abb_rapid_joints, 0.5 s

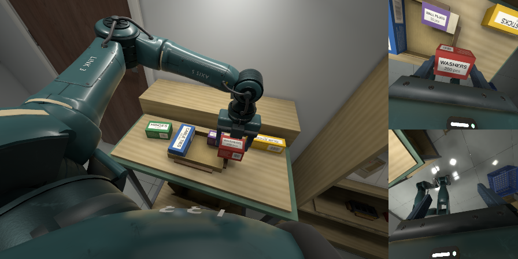R joints -9 110 30 133 -62 90 -130, 292 -297 271, 0 0 -100, 0 -100 0, 110. L joints 101 34 -108 109 -84 76 -89, 421 114 127, 0 0 -100, 33 -95 0, 78. Torso joints 401. Base. Head 34 46. Camera 97 45 511, 58 39 -71, 56 -83 0
T_ROB_R: MoveAbsJ [-9.2,110.2,30.0,133.1,-61.9,90.2,-129.8], vmax, fine, tool0;
T_ROB_R: g_MoveTo 110.0;
T_ROB_L: MoveAbsJ [101.4,34.1,-107.7,108.5,-84.3,76.3,-88.7], vmax, fine, tool0;
T_ROB_L: g_MoveTo 78.4;
Set_torso [401.4];
Set_base [0.0,0.0,0.0];
Set_head [33.7,45.6];

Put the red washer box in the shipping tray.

T_ROB_R: MoveAbsJ [-9.1,110.2,30.1,133.1,-61.8,90.3,-129.7], vmax, fine, tool0;
T_ROB_L: MoveAbsJ [102.6,43.7,-109.7,110.3,-85.3,76.7,-100.5], vmax, fine, tool0;
T_ROB_L: g_MoveTo 67.5;
Set_base [-0.1,0.2,0.0];
Set_head [33.6,45.6];
